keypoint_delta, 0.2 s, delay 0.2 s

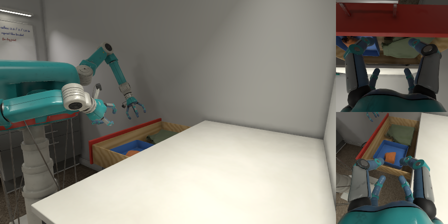R -250 209 855, 26 50 82, 58 60 -55, 50, tips 0 -32 123, 31 0 123, 0 31 123, -31 0 124. L -207 328 1420, 45 84 -31, -11 40 91, 93, tips 0 52 123, 55 0 123, 0 -54 123, -54 0 123. Base. Camera 1177, 0 21 98, 100 -2 0

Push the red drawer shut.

R500500500503503497497497502t500500500i500500500m500500500r500500500 L451526540537475462520467500t500491500i493500500m500508500r508500500 B500500500
